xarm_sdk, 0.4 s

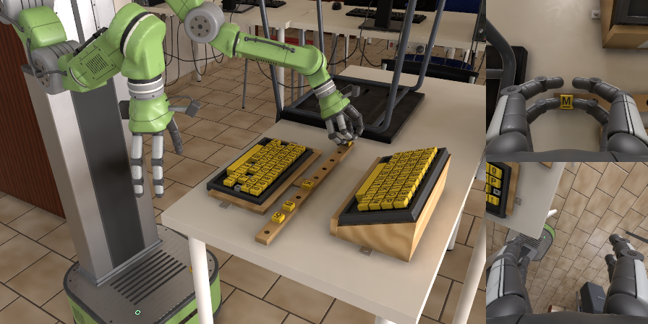R 478 -197 210, 1 2 -100, 57 -82 -1, 126, tips 18 -74 147, 18 74 147, -18 74 147, -18 -74 147. L 555 415 35, 57 9 -82, 15 -99 0, 11, tips 18 14 131, 18 -12 131, -18 -17 131, -18 16 131. Base. Camera 1092 -634 653, -58 63 -51, 75 66 -4
right.set_servo_cartesian([478.4, -196.8, 209.9, -179.6, -1.0, 34.9])
right.set_gripper_position(850)
right.move_thumb(18.4, -73.8, 146.7)
right.move_index(18.4, 73.7, 146.7)
right.move_middle(-18.4, 73.7, 146.7)
right.move_ring(-18.4, -73.6, 146.7)
left.set_servo_cartesian([554.9, 414.5, 34.8, 180.0, -35.2, 8.5])
left.set_gripper_position(71)
left.move_thumb(18.4, 14.1, 130.7)
left.move_index(18.4, -12.5, 130.7)
left.move_middle(-18.4, -16.7, 131.3)
left.move_ring(-18.4, 15.9, 131.2)
base.move(0.0, 0.0, 0.0)

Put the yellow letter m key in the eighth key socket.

right.set_servo_cartesian([478.5, -196.7, 209.8, -179.5, -1.0, 34.9])
left.set_servo_cartesian([554.6, 413.9, 37.2, 180.0, -35.2, 8.5])
left.set_gripper_position(0)
left.move_thumb(18.4, 9.2, 127.5)
left.move_index(18.4, -3.2, 125.5)
left.move_middle(-18.4, -5.8, 125.8)
left.move_ring(-18.4, 4.7, 126.0)
